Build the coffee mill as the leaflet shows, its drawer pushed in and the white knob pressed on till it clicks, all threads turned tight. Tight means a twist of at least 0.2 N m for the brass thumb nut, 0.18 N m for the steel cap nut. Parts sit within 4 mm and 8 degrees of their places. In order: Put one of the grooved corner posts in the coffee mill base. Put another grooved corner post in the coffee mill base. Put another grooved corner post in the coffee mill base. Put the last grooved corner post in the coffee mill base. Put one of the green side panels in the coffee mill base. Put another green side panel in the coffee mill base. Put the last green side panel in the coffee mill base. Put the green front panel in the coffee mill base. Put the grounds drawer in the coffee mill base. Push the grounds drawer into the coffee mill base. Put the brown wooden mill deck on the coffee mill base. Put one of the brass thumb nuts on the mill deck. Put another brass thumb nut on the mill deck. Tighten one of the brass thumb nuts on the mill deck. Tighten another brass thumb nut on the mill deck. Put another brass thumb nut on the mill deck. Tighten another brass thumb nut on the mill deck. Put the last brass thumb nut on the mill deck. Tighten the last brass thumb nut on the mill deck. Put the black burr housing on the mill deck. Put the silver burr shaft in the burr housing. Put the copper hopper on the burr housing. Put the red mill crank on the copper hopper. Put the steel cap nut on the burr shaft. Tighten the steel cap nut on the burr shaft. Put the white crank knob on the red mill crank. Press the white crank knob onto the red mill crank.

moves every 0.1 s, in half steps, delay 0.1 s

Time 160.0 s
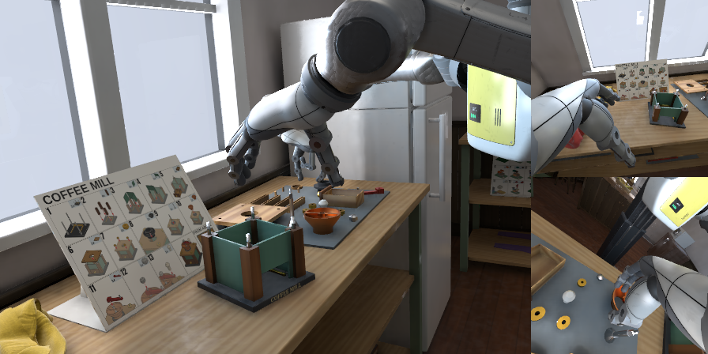C513 R529579594500600498584499446046t513520634i526582635m507581635r489543571e575510645 L507530401508586551594510468104t509510633i525388635m506387635r489387631e610516354

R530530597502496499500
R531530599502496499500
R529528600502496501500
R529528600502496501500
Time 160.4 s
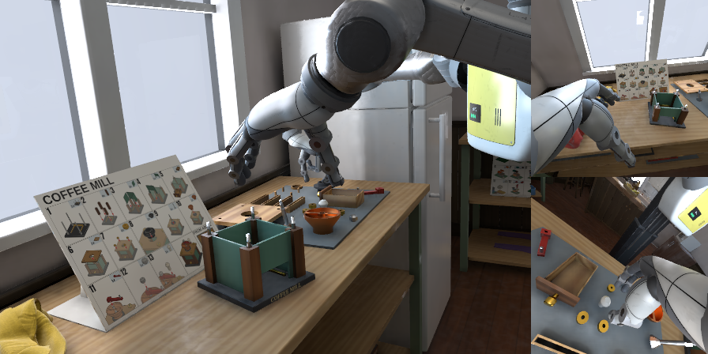C513 R536586616500600498585499448046t513520634i526582635m507581635r489543571e585508651 L507530401508586551594510468104t509510633i525388635m506387635r489387631e610516354

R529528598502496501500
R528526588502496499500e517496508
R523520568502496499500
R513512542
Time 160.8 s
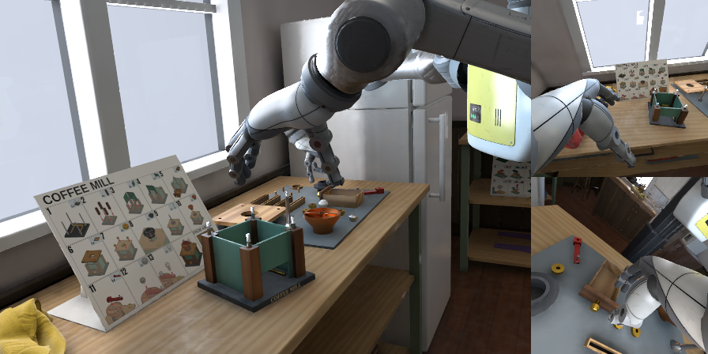C513 R541592636500600499587499450046t513520634i526582635m507581635r489543571e592507654 L507530401508586551594510468104t509510633i525388635m506387635r489387631e610517354

R507504517
hold
hold
R502498499
